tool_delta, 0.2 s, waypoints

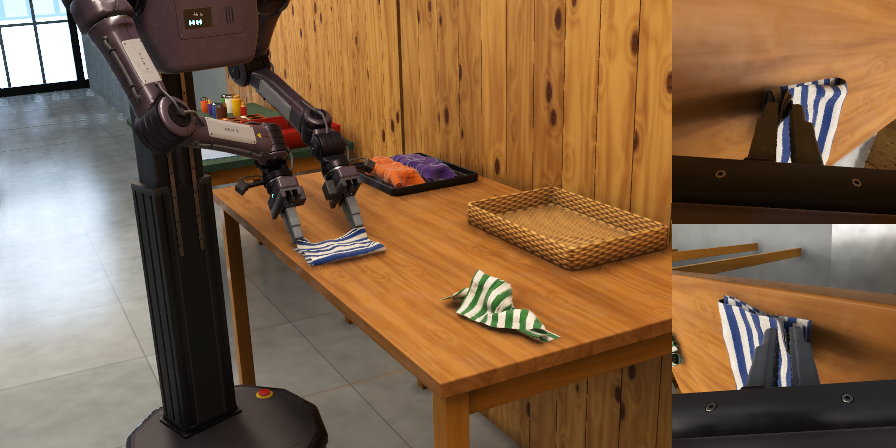R -121 557 1682, 27 75 -61, -30 67 68, 9. L 12 555 1734, 27 74 -61, 30 -67 -68, 10. Base. Camera 588, -2 30 95, 100 6 0

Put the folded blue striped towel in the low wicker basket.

R499512485498500500501 L500488485500500500501 B500500500
